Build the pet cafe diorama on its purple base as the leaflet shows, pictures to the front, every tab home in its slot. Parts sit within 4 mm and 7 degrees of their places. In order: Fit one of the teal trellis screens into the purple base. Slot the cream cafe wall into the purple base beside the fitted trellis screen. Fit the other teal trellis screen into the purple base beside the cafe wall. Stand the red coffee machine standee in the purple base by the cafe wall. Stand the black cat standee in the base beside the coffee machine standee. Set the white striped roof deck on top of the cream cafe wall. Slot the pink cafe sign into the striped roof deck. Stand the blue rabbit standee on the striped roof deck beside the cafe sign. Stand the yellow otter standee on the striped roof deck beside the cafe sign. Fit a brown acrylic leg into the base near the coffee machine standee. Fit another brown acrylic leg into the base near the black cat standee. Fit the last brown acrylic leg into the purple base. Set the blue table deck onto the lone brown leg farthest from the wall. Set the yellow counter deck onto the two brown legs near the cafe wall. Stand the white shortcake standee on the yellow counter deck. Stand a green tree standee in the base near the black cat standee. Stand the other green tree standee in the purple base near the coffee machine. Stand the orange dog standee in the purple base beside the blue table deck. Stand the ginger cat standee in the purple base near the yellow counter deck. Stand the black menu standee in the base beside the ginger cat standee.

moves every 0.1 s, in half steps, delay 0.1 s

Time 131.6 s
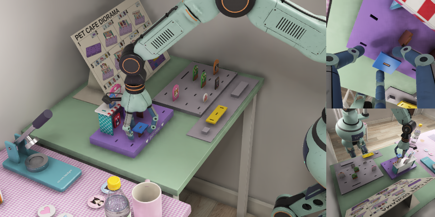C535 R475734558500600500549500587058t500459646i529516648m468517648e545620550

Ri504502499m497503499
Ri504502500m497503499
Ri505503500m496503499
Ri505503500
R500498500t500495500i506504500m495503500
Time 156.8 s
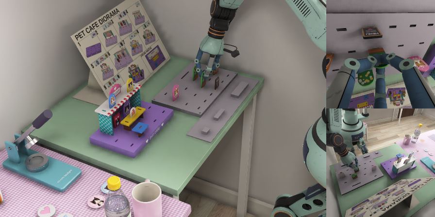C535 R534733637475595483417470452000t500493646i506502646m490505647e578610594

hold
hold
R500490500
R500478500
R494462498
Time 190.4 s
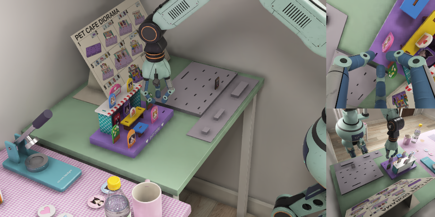C535 R495722589502600500413502549023t500480647i517510646m483510646e558607563

R577492570
R577498570
R576502572
R574504571500502500500
R577506570
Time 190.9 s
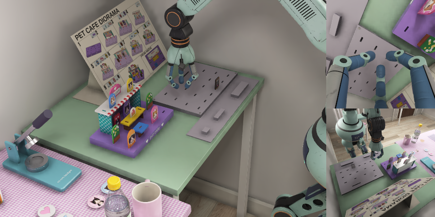C535 R514721606502600499413502550023t500480646i517510646m483510646e566602569

R577510570502502501500
R577512570
R575514569
R573518567500502500500
R569528561
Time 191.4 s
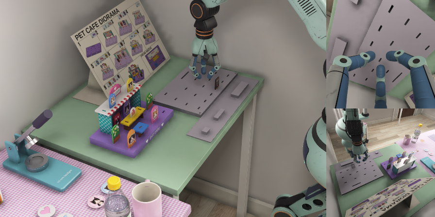C535 R536725626501600499414501551023t500480646i517510646m483510646e576601579

R559536553
R535542532
R515542514
R503536503
R500528500
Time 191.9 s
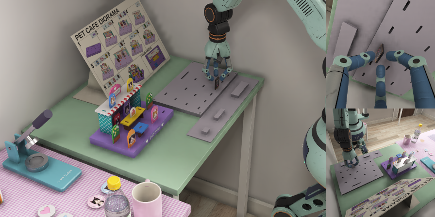C535 R545735634501600499414501551023t500480646i517510646m483510646e576605587

R500516500
hold
hold
hold
R499500498t500505500i497498500m504498500
R499500496
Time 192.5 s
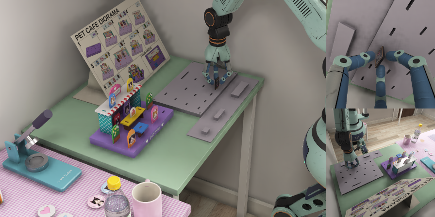C535 R545737634501600499414501551023t500480646i517510646m483510646e575607588

Rt500505500i497498500m504498500
Rt500505500i496498500m504497500
Rt500505500i496498500m504497500
Rt500505500i496497500m504497500
Rt500505500i496497500m504497500
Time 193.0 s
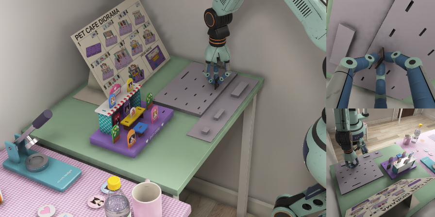C535 R545737633501600499414501551010t500488647i512507647m489507647e575607588

Rt500499500i496497500m500500499
Ri495497500m499500500
R500502500t500499499i495496499
Rt500503499i499498499m501499500
Rt500512495i490493493m512493493
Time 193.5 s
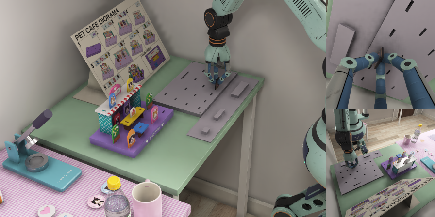C535 R545737633501600499414501551007t500487647i507505647m489506647e575607588

Rt500520489i480488484m522487484
Rt500524485i474484478m526484479
R500498500i475483478m522485482
R500490500i476483479
R498480499m523485481
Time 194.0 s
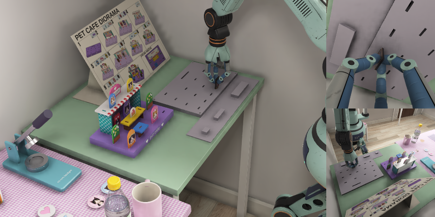C535 R545737633501600499414501551000t500491646i505505645m494505644e575607588

R491466494
R478454482
R456454464
R433460447
R419468437500498500500
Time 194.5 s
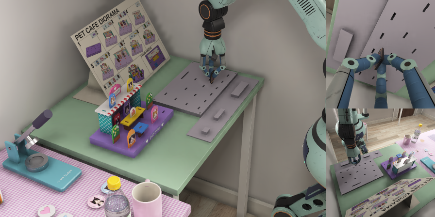C535 R538727628501600500414501552000t500491646i505505645m495505644e576602582

R418474435
R416480434
R416484434
R416490434i477483480
R414494432498498501500
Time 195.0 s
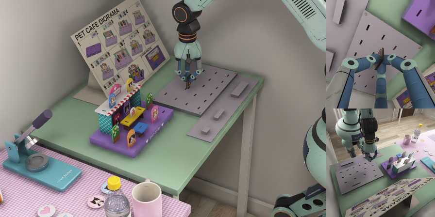C535 R515721610502600500414501551000t500491646i505505645m495505644e569602572

R414500432
R421508438
R440524453
R462540471
R483542487
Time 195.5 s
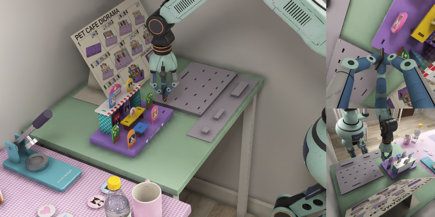C535 R496724595501600500413502550000t500491646i505505645m495505644e559608566

R495534497
R500518500i478482480
R500506500
hold
hold
R502506501499502498500
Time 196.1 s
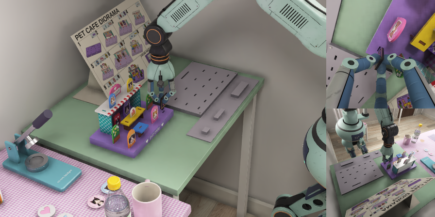C535 R494730594501600499413501550000t500491646i505504645m495505644e555612566

R502512501
R500512500499502498500
R500510500
R500508500
R500508500
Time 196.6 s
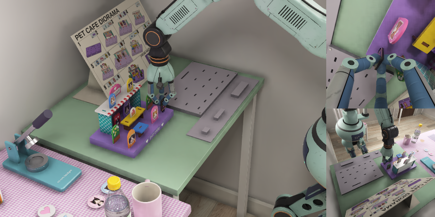C535 R495733594503600498414503551000t500491646i505504645m495505644e554614567

R500512500
R500516500
hold
R500504500
hold
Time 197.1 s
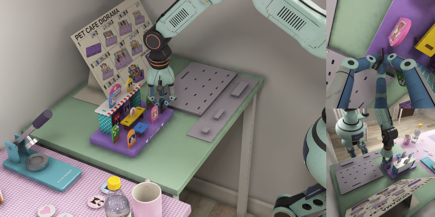C535 R495735594503600498414503551000t500491646i505504645m495505644e553616567

hold
R500502500t500512494i488490492m512492492
Rt500501500i499500500m501500500
Rt500498500i502501500m498501500
Rt500496500i503502500m497502500
Rt500490499i510505499m491504500
R500498500t500485499i513506500m488506501
R500488500t500489500m488505502
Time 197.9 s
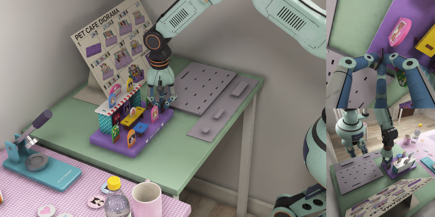C535 R495735594503600498414503551009t500485646i509507646m491507645e553616567

R500478500t500495500i508503501
R503468503i504502501
R508456508m498501500
R523448525
R538446543
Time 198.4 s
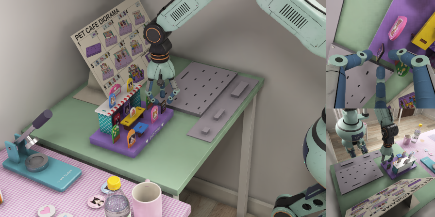C535 R495728594503600498414503551033t500475646i521512646m479512647e556612567

R554454555
R562464564
R565474567
R563480566
R558482561
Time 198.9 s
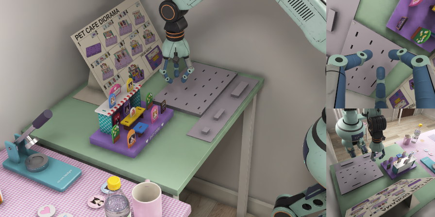C535 R509717609502600498414503551034t500475646i521513647m479513646e566603571

R552480553
R535472534
R514466516
R503476505
hold
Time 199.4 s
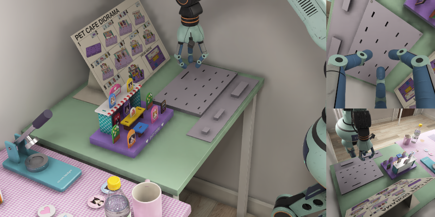C535 R520710621502600498414503551034t500475646i521513647m479513646e573599574

hold
hold
hold
hold
hold
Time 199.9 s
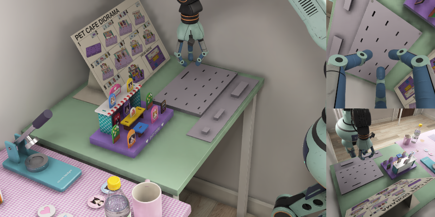C535 R521709621503600498414503551034t500475646i521513647m479513646e573599574

hold
hold
hold
hold
hold
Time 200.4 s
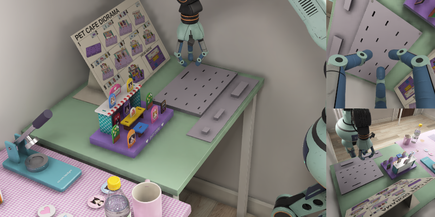C535 R520709621503600498414503551034t500475646i521513647m479513646e573599574

done
